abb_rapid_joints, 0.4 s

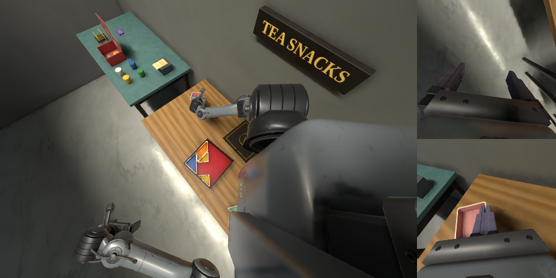R joints -9 35 -9 64 39 -57 -100, 299 -714 910, -2 -82 -58, -99 11 -12, 1. L joints 15 -5 -15 92 8 -103 101, 514 114 1049, 7 -6 -100, -100 -6 -6, 94. Torso joints 655. Base. Head -83 69. Camera 167 -55 1762, 4 -36 -93, -99 -12 0
T_ROB_R: MoveAbsJ [-8.8,35.4,-8.7,64.4,38.7,-57.2,-99.7], vmax, fine, tool0;
T_ROB_R: g_MoveTo 1.5;
T_ROB_L: MoveAbsJ [15.0,-4.8,-14.7,91.6,7.6,-102.7,101.1], vmax, fine, tool0;
T_ROB_L: g_MoveTo 94.0;
Set_torso [655.2];
Set_base [0.0,0.0,0.0];
Set_head [-83.3,68.8];

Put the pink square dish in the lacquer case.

T_ROB_R: MoveAbsJ [-8.9,35.3,-8.8,64.4,38.9,-57.2,-99.6], vmax, fine, tool0;
T_ROB_R: g_MoveTo 0.4;
T_ROB_L: MoveAbsJ [14.8,-4.7,-14.7,91.7,7.6,-102.7,101.1], vmax, fine, tool0;
Set_base [-3.4,23.7,-2.3];
